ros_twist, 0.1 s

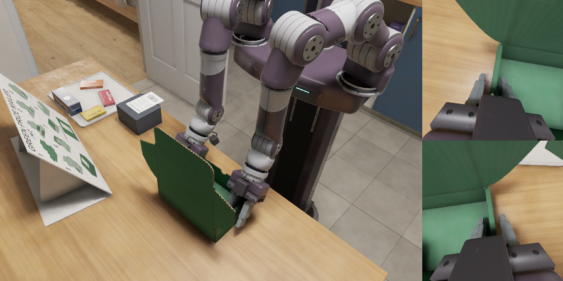R 488 -113 860, 56 -8 -82, -2 -100 8, 34. L 489 111 860, 56 6 -83, -2 -100 -8, 34. Base. Camera 930 385 1617, -56 -47 -68, -66 75 3

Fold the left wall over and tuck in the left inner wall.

right_twist: {linear: {x: -0.010, y: 0.012, z: 0.063}, angular: {x: 0.30, y: 0.39, z: -0.02}}
right_gripper: {position: 0.034}
left_twist: {linear: {x: -0.018, y: -0.016, z: 0.097}, angular: {x: -0.42, y: 0.58, z: 0.00}}
left_gripper: {position: 0.034}
cmd_vel: {linear: {x: 0.000, y: 0.000}, angular: {z: 0.00}}
